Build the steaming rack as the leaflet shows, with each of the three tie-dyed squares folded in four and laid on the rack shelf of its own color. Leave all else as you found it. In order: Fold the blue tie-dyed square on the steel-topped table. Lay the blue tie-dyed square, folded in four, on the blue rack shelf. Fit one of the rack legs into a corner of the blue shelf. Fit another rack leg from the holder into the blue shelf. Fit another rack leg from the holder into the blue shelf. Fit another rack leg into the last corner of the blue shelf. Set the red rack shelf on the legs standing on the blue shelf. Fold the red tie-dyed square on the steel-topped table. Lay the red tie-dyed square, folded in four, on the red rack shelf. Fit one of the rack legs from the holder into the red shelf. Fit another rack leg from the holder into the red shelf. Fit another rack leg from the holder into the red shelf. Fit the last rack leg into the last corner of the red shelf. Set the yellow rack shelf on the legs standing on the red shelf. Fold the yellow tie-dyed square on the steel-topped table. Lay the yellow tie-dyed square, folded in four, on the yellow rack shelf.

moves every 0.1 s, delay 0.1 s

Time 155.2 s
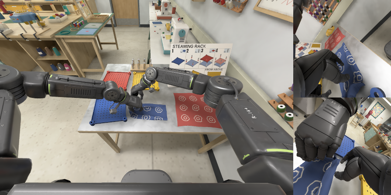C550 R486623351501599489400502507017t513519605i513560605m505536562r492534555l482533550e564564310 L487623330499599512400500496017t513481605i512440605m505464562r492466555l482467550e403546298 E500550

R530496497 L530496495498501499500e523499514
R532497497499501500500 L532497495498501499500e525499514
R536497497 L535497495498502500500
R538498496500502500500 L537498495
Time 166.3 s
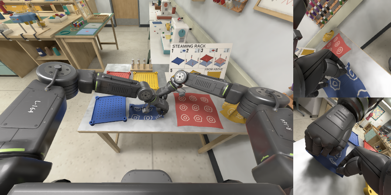C550 R521627347500599489400500504000t513530605i514542605m505538553r492536547l482535543e592567299 L521627327500600499400500500000t512465605i514453605m506462553r491464547l482465543e432553311 E500550

hold
hold
hold
R498496499 L498496499
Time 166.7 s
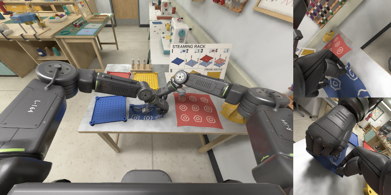C550 R521627347499599489400499504000t513530605i514542605m505538553r492536547l482535543e592567299 L521627327500600499400500500000t512465605i514453605m506462553r491464547l482465543e432552311 E500550

R497492499 L497492498
R494486499 L495486498
R492481499 L493481499
R491476500e496485506 L491477499
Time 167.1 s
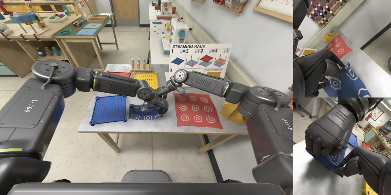C550 R520624347499599489400499504000t513530605i514542605m505538553r492536547l482535543e592566299 L520624327500600500400500500000t512465605i514453605m506462553r491464547l482465543e431551311 E500550

R490473500501500499500e496484506 L490474499
R490472499 L490472499
R491471499 L491471499
R492471499 L492471499
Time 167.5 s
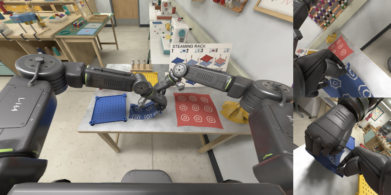C550 R517615347500600490400500504000t513530605i514542605m505538553r492536547l482535543e592561301 L517615327500600500400500500000t512465605i514453605m506462553r491464547l482465543e427546310 E500550

R493471500 L493472500e492485496
R494471500 L494472500501501500500
R495471500 L495472500
R496471500 L496471500
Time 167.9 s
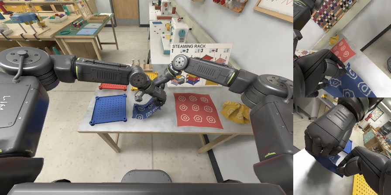C550 R515605348500600490400500504000t513530605i514542605m505538553r492536547l482535543e591557302 L514605327500600500400500500000t512465605i514453605m506462553r491464547l482465543e424541308 E500550

R497471501 L497471500
R497470501e496485503 L498471500
R498471501e496485503 L498471501
R498471500e495485503 L498471500e499493498
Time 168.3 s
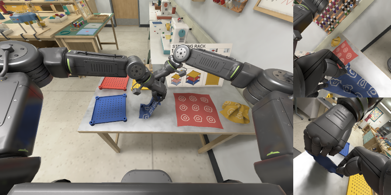C550 R514595348500600490400500504000t513530605i514542605m505538553r492536547l482535543e590553302 L514595328500600501400500501000t512465605i514453605m506462553r491464547l482465543e421537307 E500550

R498470500 L498471500e500488497
R498470500 L498471500
R498470500 L499470500
R498470499 L499470500
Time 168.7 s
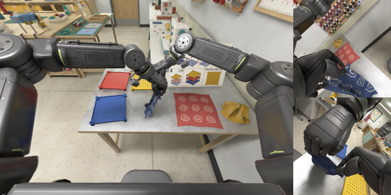C550 R513585349500600490400500504000t513530605i514542605m505538553r492536547l482535543e589547303 L513586328500600501400500500000t512465605i514453605m506462553r491464547l482465543e421532305 E500550

R499470500 L499470500
R499472500 L499472500
R500475500e495485501 L499475500
R500480499e496484500 L500480500
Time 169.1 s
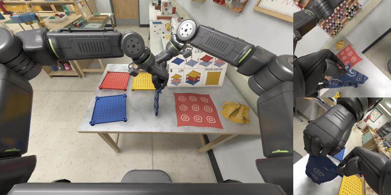C550 R513576349500600490400500504000t513530605i514542605m505538553r492536547l482535543e588543303 L513576329500600501400500501000t512465605i514453605m506462553r491464547l482465543e420528304 E500550

R500486499e496484500 L500485499
R499492499
hold
hold
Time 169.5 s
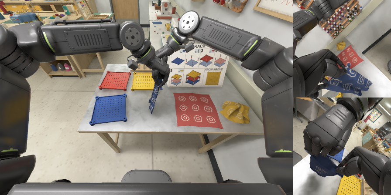C550 R513571349500599490400500504000t513530605i514542605m505538553r492536547l482535543e587538303 L513571329500600501400500500000t512465605i514453605m506462553r491464547l482465543e420526304 E500550

hold
hold
hold
hold
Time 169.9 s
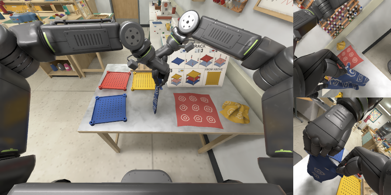C550 R513571349500599490400500504000t513530605i514542605m505538553r492536547l482535543e587538303 L513571329500600500400500501000t512465605i514453605m506462553r491464547l482465543e420526304 E500550

hold
hold
B501505502
B503517508
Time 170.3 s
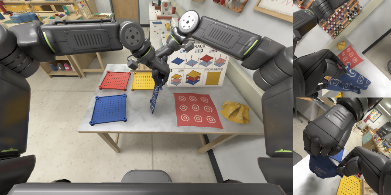C550 R513571349500600490400500504000t513530605i514542605m505538553r492536547l482535543e587538303 L513571329500600500400500501000t512465605i514453605m506462553r491464547l482465543e420526304 E500550

B506532514
B508544520
B509553524
B509557526
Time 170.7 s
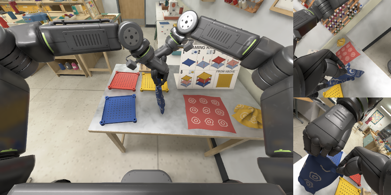C550 R512571350500599490400500504000t513530605i514542605m505538553r492536547l482535543e589538302 L512571329500600500400500500000t512465605i514453605m506462553r491464547l482465543e422527304 E500550

B509556526
B509550523
B507540518
B505527512
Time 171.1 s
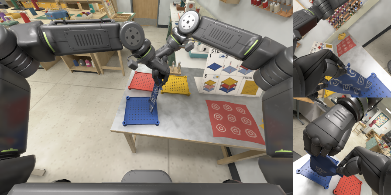C550 R513571349500600490400501504000t513530605i514542605m505538553r492536547l482535543e591538302 L513571329501600500400501501000t512465605i514453605m506462553r491464547l482465543e424526304 E500550

R505499498 B502513506
hold
hold
hold
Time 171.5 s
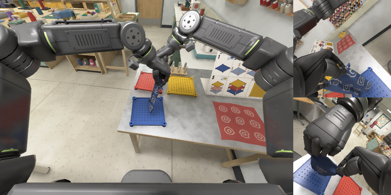C550 R514571349500600490400500504000t513530605i514542605m505538553r492536547l482535543e588538302 L513571329500600500400500501000t512465605i514453605m506462553r491464547l482465543e421526304 E500550

hold
hold
hold
hold
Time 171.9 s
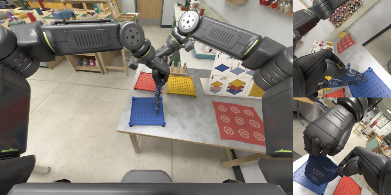C550 R513571349500599490400500504000t513530605i514542605m505538553r492536547l482535543e588538303 L513571329500600500400500501000t512465605i514453605m506462553r491464547l482465543e421526304 E500550

hold
hold
hold
hold
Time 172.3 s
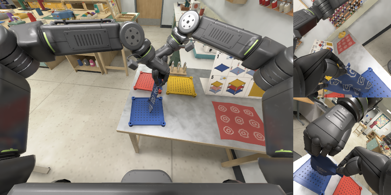C550 R513571349500600490400500504000t513530605i514542605m505538553r492536547l482535543e587538303 L513571329500600500400500500000t512465605i514453605m506462553r491464547l482465543e420526304 E500550

hold
hold
hold
hold
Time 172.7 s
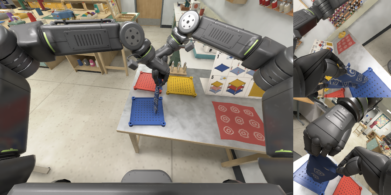C550 R513571349500599490400500504000t513530605i514542605m505538553r492536547l482535543e587538303 L513571329500600500400500501000t512465605i514453605m506462553r491464547l482465543e420526304 E500550

hold
hold
hold
R503501499 L503501499
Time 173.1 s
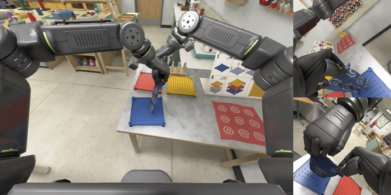C550 R513571349500600490400500504000t513530605i514542605m505538553r492536547l482535543e587538303 L513571329500600500400500501000t512465605i514453605m506462553r491464547l482465543e420526304 E500550

R507502499 L507502499
R512506499 L512506499
R515508499 L515508499
R512512499 L512512499
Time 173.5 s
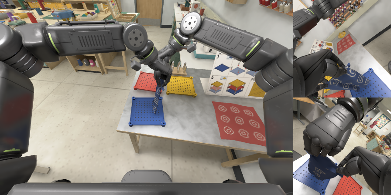C550 R516572349500600490400500504000t513530605i514542605m505538553r492536547l482535543e589538302 L515572329500600500400500501000t512465605i514453605m506462553r491464547l482465543e422527304 E500550

R506514499 L507514499
R499518499 L499517499
R492519499 L492519499500500500500
R488520498 L488520499
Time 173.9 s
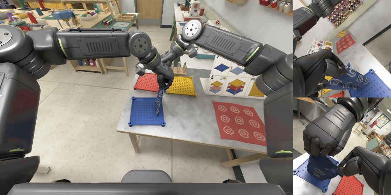C550 R518578350500599490400500504000t513530605i514542605m505538553r492536547l482535543e591541301 L517578329500600500400500501000t512465605i514453605m506462553r491464547l482465543e425529306 E500550

R487519499 L487519499e491508499
R487518499 L486518499
R486517499e491505505 L486517498
R485516498 L484517499
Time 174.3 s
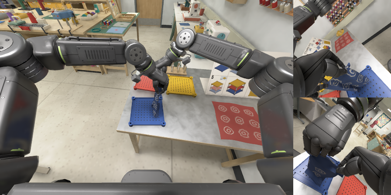C550 R513584350500599490400500504000t513530605i514542605m505538553r492536547l482535543e589544303 L513584329500600500400500500000t512465605i514453605m506462553r491464547l482465543e421531306 E500550

R484516499 L484516499
R483515498 L483516499
R482515499 L483516499
R482515498 L483515499
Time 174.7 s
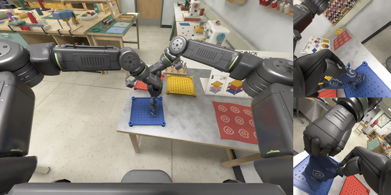C550 R508590350500599490400500504000t513530605i514542605m505538553r492536547l482535543e586546305 L508590329500600500400500500000t512465605i514453605m506462553r491464547l482465543e417535305 E500550

R482516499 L483515499
R483515499 L482515499
R483516499 L483516498
R483516499 L483516498e488508495
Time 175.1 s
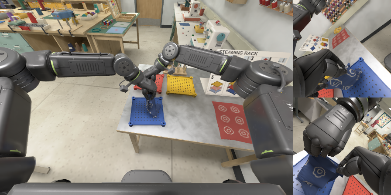C550 R502595350500599490400500504000t513530605i514542605m505538553r492536547l482535543e582549307 L502595329500600500400500500000t512465605i514453605m506462553r491464547l482465543e412538303 E500550

R482517498 L482517499e489508495
R481518499 L481518499
R480519499 L480519499
R479519499 L479520499
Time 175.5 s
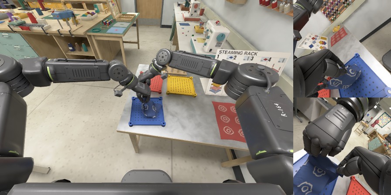C550 R496602350500599490400500504000t513530605i514542605m505538553r492536547l482535543e577552308 L496602329500600500400500500000t512465605i514453605m506462553r491464547l482465543e408541301 E500550

R479519499e480510505 L478520499
R480519498e480509505 L479519499
R481518499e482508503 L481518499
R483516499e481509504 L483516499
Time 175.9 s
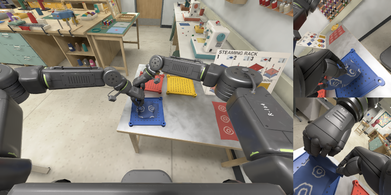C550 R489609350500599490400500503000t513530605i514542605m505538553r492536547l482535543e571555310 L489609329500600500400500501000t512465605i514453605m506462553r491464547l482465543e403545298 E500550

R485514499e484510502 L485514499
R489511499e488508501 L488512499
R493508499e491506501 L493508499
R500505498e498504500 L500505499
